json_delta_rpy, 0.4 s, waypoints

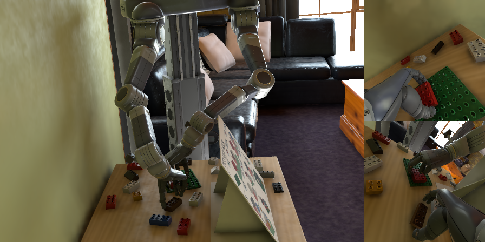R 466 -319 33, 0 0 -100, -56 83 0, 76, tips 15 1 124, 24 92 125, 7 92 126, -10 40 66, -22 39 60. L 310 -244 25, 0 0 -100, 18 98 0, 62, tips 15 -4 124, 24 -81 125, 7 -81 124, -10 -42 56, -22 -41 51. Base. Camera 1775 -781 777, -88 35 -32, 39 92 -8

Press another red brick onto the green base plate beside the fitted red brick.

{"right": {"position": {"x": 0.0, "y": 1.0, "z": -9.6}, "rotation": {"roll": -0.1, "pitch": -0.1, "yaw": 0.0}, "grip": 0.49, "thumb": {"thumb_x": 0.1, "thumb_y": 10.6, "thumb_z": 0.0}, "index": {"index_x": 0.0, "index_y": -8.9, "index_z": 0.0}, "middle": {"middle_x": 0.0, "middle_y": -8.8, "middle_z": 0.0}, "ring": {"ring_x": -0.1, "ring_y": 0.4, "ring_z": -0.6}, "little": {"little_x": 0.0, "little_y": 0.0, "little_z": 0.2}}, "left": {"position": {"x": -0.4, "y": 2.0, "z": 6.7}, "rotation": {"roll": 0.0, "pitch": 0.0, "yaw": 0.4}, "grip": 0.81, "thumb": {"thumb_x": 0.0, "thumb_y": 4.7, "thumb_z": 0.1}, "index": {"index_x": 0.0, "index_y": -10.8, "index_z": 0.0}, "middle": {"middle_x": 0.0, "middle_y": -11.2, "middle_z": 1.0}, "ring": {"ring_x": 0.4, "ring_y": 2.2, "ring_z": 4.8}, "little": {"little_x": 1.0, "little_y": 2.7, "little_z": 4.1}}, "base": {"forward": -0.1, "left": 0.5, "turn_left": 0.0}}
